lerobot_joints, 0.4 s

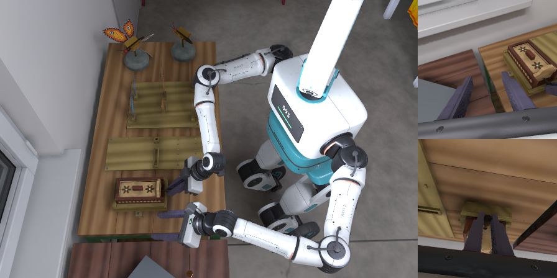R joints 98 -1 -108 79 -115 81 -75, 583 11 59, 56 -20 -80, 33 94 0, 15. L joints 91 51 -90 93 -101 38 14, 670 168 170, 67 -45 -59, -55 -83 0, 60. Torso joints 250. Base. Camera 684 591 1317, -21 -50 -84, -93 37 2
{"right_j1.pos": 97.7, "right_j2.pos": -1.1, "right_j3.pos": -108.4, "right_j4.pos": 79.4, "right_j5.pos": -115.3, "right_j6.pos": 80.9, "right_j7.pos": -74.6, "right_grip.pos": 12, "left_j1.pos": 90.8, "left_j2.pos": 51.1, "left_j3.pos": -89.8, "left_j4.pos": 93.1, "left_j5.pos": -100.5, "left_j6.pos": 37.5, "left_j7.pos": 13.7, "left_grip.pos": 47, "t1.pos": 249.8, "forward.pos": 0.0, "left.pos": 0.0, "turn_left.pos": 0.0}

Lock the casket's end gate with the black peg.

{"right_j1.pos": 97.5, "right_j2.pos": -1.0, "right_j3.pos": -108.4, "right_j4.pos": 77.7, "right_j5.pos": -115.2, "right_j6.pos": 80.0, "right_j7.pos": -76.2, "right_grip.pos": 0, "left_j1.pos": 90.8, "left_j2.pos": 51.1, "left_j3.pos": -89.8, "left_j4.pos": 93.1, "left_j5.pos": -100.5, "left_j6.pos": 37.5, "left_j7.pos": 13.7, "left_grip.pos": 47, "t1.pos": 249.8, "forward.pos": 0.0, "left.pos": 0.0, "turn_left.pos": 0.0}
